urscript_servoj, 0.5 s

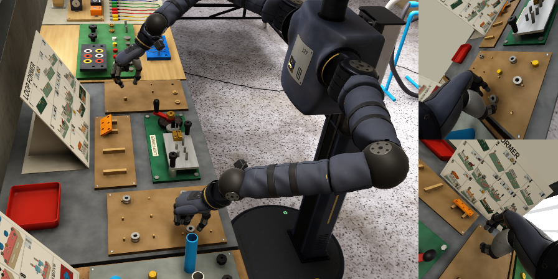R joints 103 49 -115 97 68 -46 50, 622 -237 112, 0 0 -100, 99 16 0, 32, tips 15 24 124, 24 70 125, 7 71 125, -10 40 66, -21 39 60. L joints 98 76 -121 103 97 -31 -17, 504 360 33, 0 1 -100, -81 59 1, 19, tips 15 -23 124, 15 -71 126, 6 -44 74, -10 -41 66, -22 -39 60. Torso joints 709. Base. Camera 685 1109 890, -21 -77 -60, -97 21 8
servoj([1.7908, 0.8630, -2.0081, 1.6895, 1.1825, -0.8046, 0.8771]) # right
rq_move(170) # right
set_thumb([0.015, 0.024, 0.124]) # right
set_index([0.024, 0.070, 0.125]) # right
set_middle([0.007, 0.071, 0.125]) # right
set_ring([-0.010, 0.040, 0.066]) # right
set_little([-0.021, 0.039, 0.060]) # right
servoj([1.7097, 1.3308, -2.1133, 1.7913, 1.6966, -0.5402, -0.2908]) # left
rq_move(204) # left
set_thumb([0.015, -0.023, 0.124]) # left
set_index([0.015, -0.071, 0.126]) # left
set_middle([0.006, -0.044, 0.074]) # left
set_ring([-0.010, -0.041, 0.066]) # left
set_little([-0.022, -0.039, 0.060]) # left
set_torso([0.709])
set_base([0.000, 0.000, 0.0000])

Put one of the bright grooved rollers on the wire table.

servoj([1.7911, 0.8634, -2.0081, 1.6905, 1.1817, -0.8049, 0.8777]) # right
rq_move(169) # right
set_index([0.025, 0.071, 0.125]) # right
set_middle([0.007, 0.072, 0.126]) # right
set_little([-0.021, 0.039, 0.059]) # right
servoj([1.6677, 1.3151, -2.1193, 1.7722, 1.6964, -0.4940, -0.3023]) # left
set_index([0.015, -0.071, 0.125]) # left
set_ring([-0.010, -0.040, 0.066]) # left
set_little([-0.021, -0.039, 0.060]) # left
set_base([0.000, 0.000, 0.0003])
